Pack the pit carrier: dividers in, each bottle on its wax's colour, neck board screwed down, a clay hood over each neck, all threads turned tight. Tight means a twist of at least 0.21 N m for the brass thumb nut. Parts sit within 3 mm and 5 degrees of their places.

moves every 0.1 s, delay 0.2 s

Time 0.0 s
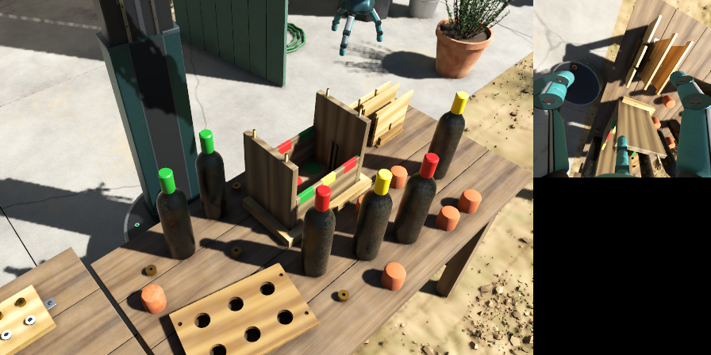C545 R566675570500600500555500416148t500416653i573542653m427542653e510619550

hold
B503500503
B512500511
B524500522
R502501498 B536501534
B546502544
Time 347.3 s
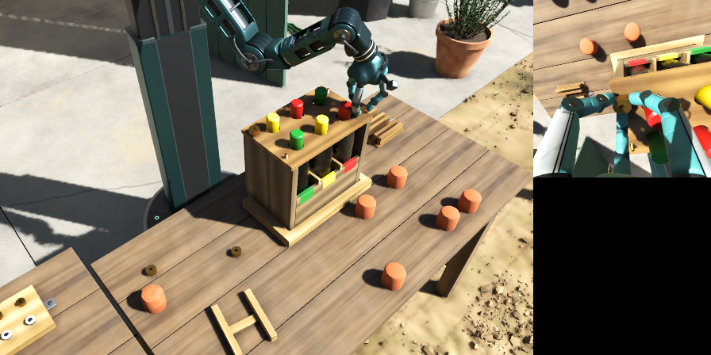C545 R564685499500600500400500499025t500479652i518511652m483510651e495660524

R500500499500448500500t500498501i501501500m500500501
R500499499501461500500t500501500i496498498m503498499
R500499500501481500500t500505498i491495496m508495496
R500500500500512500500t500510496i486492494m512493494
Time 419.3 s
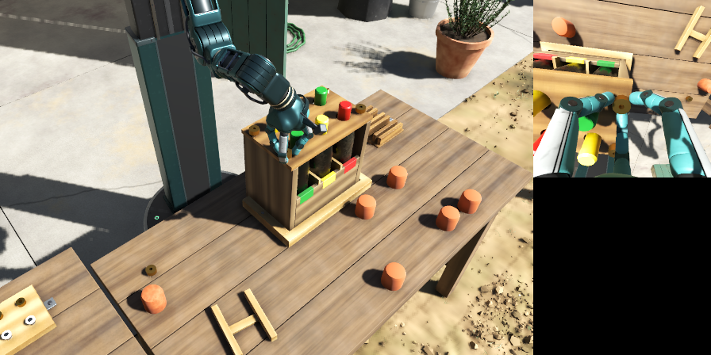C545 R513685454500600500408500461026t500478652i519511652m482511652e468642505

R499499501500554500500
R500499501500554499500t500503499i495497498m506496497
R500499501500541499500t500501499i498499499m502499499
R500499501500521500500t500500499i500500499m499500500
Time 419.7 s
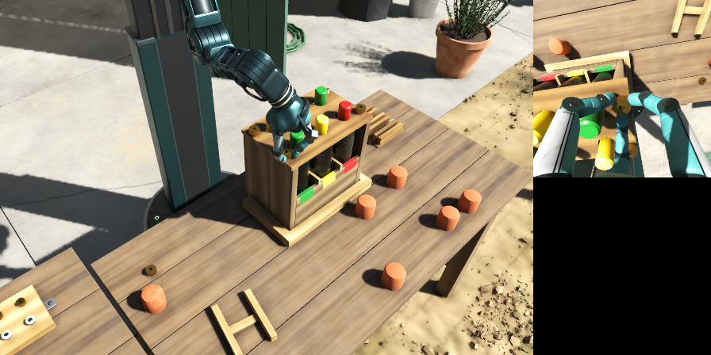C545 R512685454500600500401500516022t500480652i516509651m483510652e465648514

R500500500500488500500t500499500i501500500m499501500
R500500500500460501500t500499500
R500500500499446500500
R500500500500446500500t500498501i502501501m501499500
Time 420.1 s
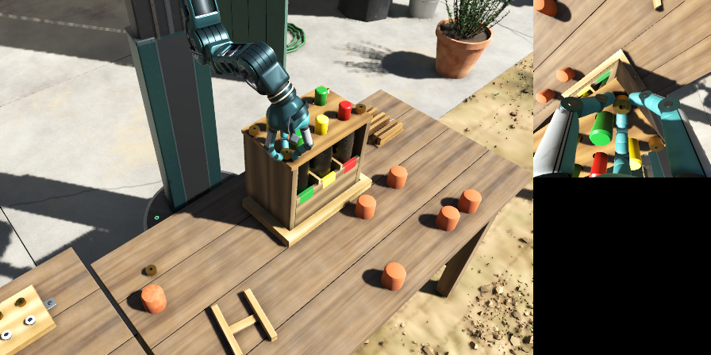C545 R513685454500600500403500526025t500479651i518510651m482511652e465647512

R500500499500461499500t500502500i497498499m504498499
R501499499500479500500t500506498i491495496m509495496
R501500500500492500500t500510496i487492494m513493494
Rt500506498i493496497m508495496
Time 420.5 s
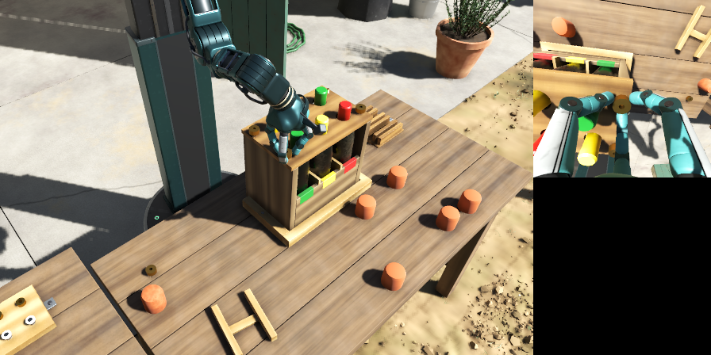C545 R512685454500600500407500462025t500478652i518510652m483510652e468642505

R500499500
Rt500504498
Ri494497497
hold
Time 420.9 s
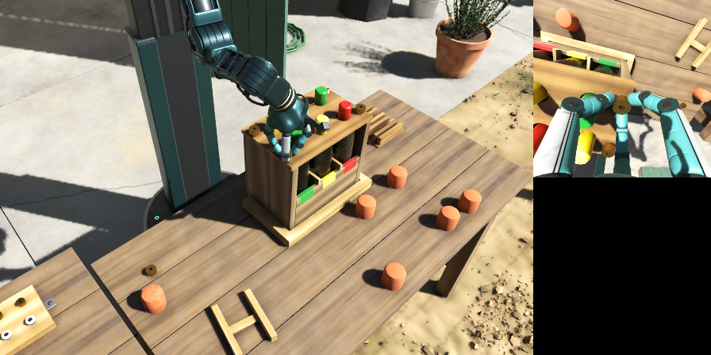C545 R513685454500600500409500459022t500479652i516509651m483510652e468642505

hold
R500498501
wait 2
R500499500500521500500
R500500500500543500500
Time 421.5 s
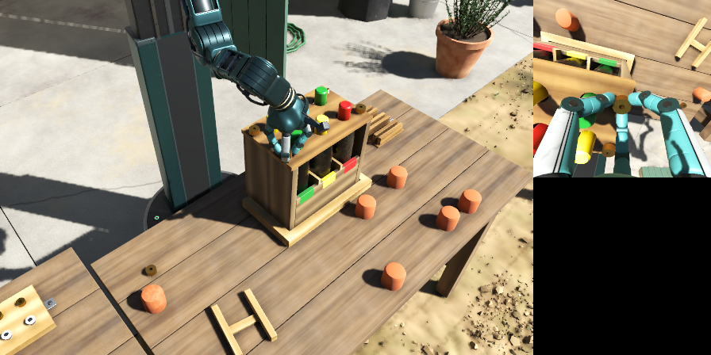C545 R513685454500600500409500459023t500479651i516509651m483510652e468642505

R500499501500554500500
R500499501500553500500i495497498m507496497
R501499501500540499500t500501499i498499499m502499499
R501499500499520499500t500499500i501500500m499500500
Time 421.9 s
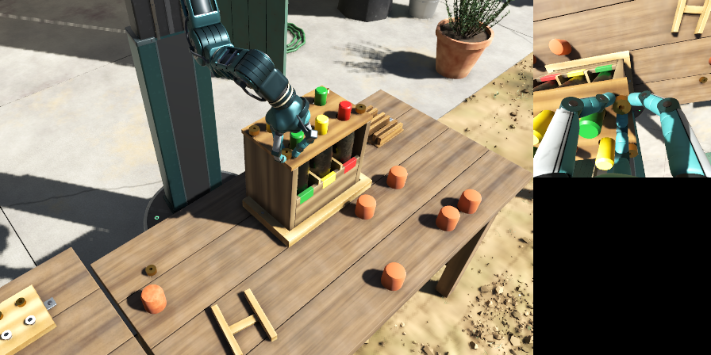C545 R512685454500600500401500517023t500479651i516509651m483510652e465647514

R500499500500488500500t500498500m499501500
R500500501500459501500
R500501500500445501500
R500501499500446500500t500500501i502501501m501500501
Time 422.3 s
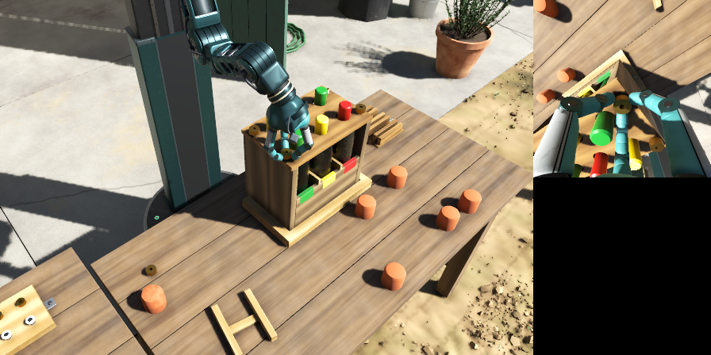C545 R513685454500600500404500526026t500478651i518510652m482510652e465647513

R501500499500460499500t500499501i499499500m501499500
R501499500500480500500t500503499i494497498m506497498
R500500501500512500500t500508497i488493495m511493494
R500500500500541500500t500509496i487493494m513492493
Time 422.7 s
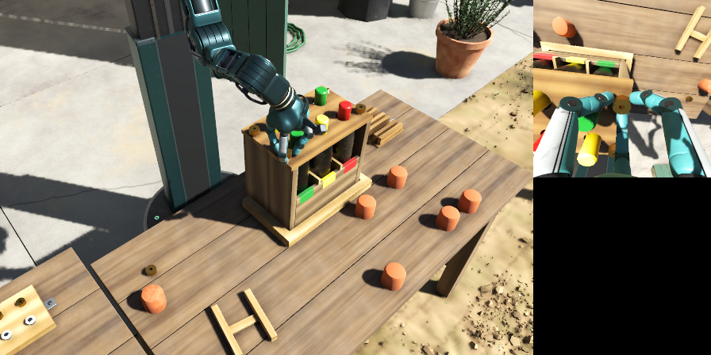C545 R513685454500600500408500461027t500477652i518511652m482511652e468642505

R499499501501555500500
R500499501500555500500t500505498i492495496m509495496
R500499501500541499500t500502500i497498499m503498499
R500499501499521499500t500499500i501500500m499500500
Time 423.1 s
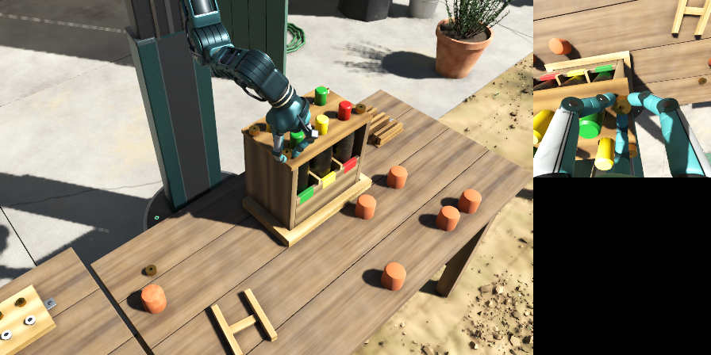C545 R512685454500600501401500516022t500480651i516509651m483510652e465647513

R500499501500489500500t500498500i501501500m499501500
R500500501500460501500
R500500500500446500500
R501500499500446499500t500500501i501501500m501500500
